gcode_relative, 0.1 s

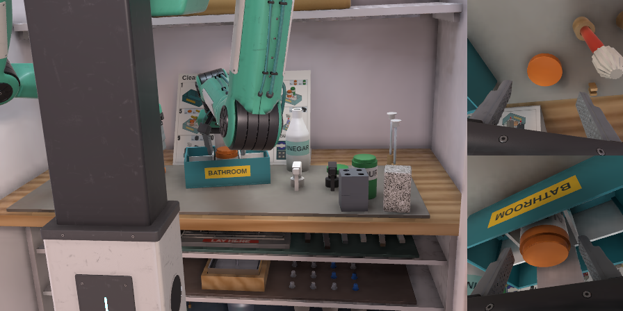R 529 -61 900, 43 -4 -90, 7 100 -1, 80. L 588 173 900, 20 -7 -98, 32 95 0, 80. Base. Camera -858 -316 1287, 95 16 -28, 15 -99 -5

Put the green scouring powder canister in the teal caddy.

T1 G91 G1 X-8.0 Y-11.6 Z9.1 A0.0 B0.0 C0.5 S80.0
